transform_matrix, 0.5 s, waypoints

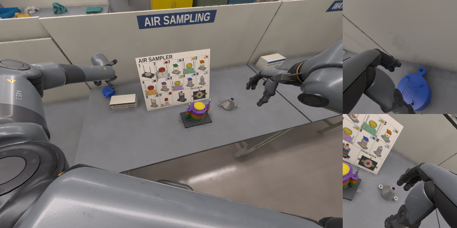R 503 -243 275, 1 0 -100, 98 18 1, 70, tips 17 3 123, 28 90 124, 6 90 125, -13 40 67. L 631 578 74, 0 0 -100, -19 -98 0, 96, tips 17 13 122, 29 -105 124, 6 -107 125, -13 -40 67. Base. Camera 122 15 592, 57 12 -81, 20 -98 0
right matrix: -0.180 0.984 0.011 0.503 0.984 0.180 0.002 -0.243 0.000 0.011 -1.000 0.275; gripper: 0.070; thumb: 0.017 0.003 0.123; index: 0.028 0.090 0.124; middle: 0.006 0.090 0.125; ring: -0.013 0.040 0.067
left matrix: 0.982 -0.188 0.002 0.631 -0.188 -0.982 -0.001 0.578 0.002 0.000 -1.000 0.074; gripper: 0.096; thumb: 0.017 0.013 0.122; index: 0.029 -0.105 0.124; middle: 0.006 -0.107 0.125; ring: -0.013 -0.040 0.067
base: 0.000 0.000 0.000

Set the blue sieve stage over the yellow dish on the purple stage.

right matrix: -0.180 0.984 0.010 0.503 0.984 0.180 0.002 -0.243 0.000 0.010 -1.000 0.275; gripper: 0.071; index: 0.027 0.090 0.124
left matrix: 0.984 -0.176 0.005 0.633 -0.176 -0.984 0.002 0.581 0.004 -0.003 -1.000 0.024; gripper: 0.095; index: 0.029 -0.106 0.124
